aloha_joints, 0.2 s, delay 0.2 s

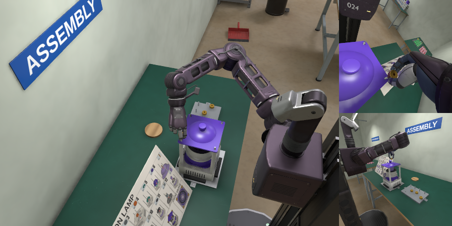R joints 115 44 -103 104 139 -69 -60, 408 -66 286, 0 0 -100, -37 93 0, 18, tips 12 23 104, 20 52 106, 6 54 105, -8 36 47, -19 36 43. Torso joints 647. Base. Camera 220 554 1124, 24 -63 -74, -95 -31 -3
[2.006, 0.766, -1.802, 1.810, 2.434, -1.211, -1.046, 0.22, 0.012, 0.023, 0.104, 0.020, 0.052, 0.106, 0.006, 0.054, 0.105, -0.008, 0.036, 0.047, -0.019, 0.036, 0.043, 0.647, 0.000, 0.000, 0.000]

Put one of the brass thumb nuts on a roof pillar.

[1.976, 0.771, -1.808, 1.823, 2.408, -1.187, -1.054, 0.04, 0.015, 0.038, 0.100, 0.018, 0.044, 0.103, 0.005, 0.046, 0.103, -0.008, 0.036, 0.047, -0.018, 0.036, 0.043, 0.647, 0.000, 0.000, 0.000]
